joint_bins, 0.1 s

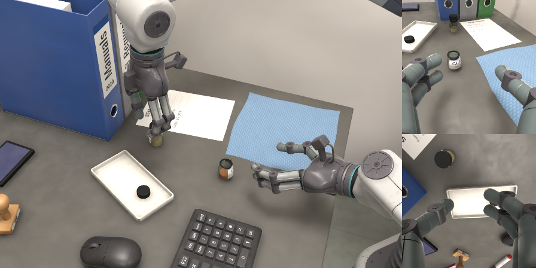R joints -37 134 48 64 -65 81 84, 739 -404 129, 5 -3 -100, -26 96 -4, 38, tips 0 -28 146, 12 27 147, -12 27 147. L joints 104 16 -93 108 -155 33 -29, 543 -248 84, 41 -85 -34, -90 -43 0, 68, tips 0 43 146, 12 -42 147, -12 -42 147. Torso joints 79. Camera 936 246 740, -31 -65 -69, -91 42 2

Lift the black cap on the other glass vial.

134 125 124 132 127 128 166 78 128 128 128 128 128 128 128 128 128 129 128 128 128 129 128 128 138 128 128 128 128 128 128 128 128 128 127
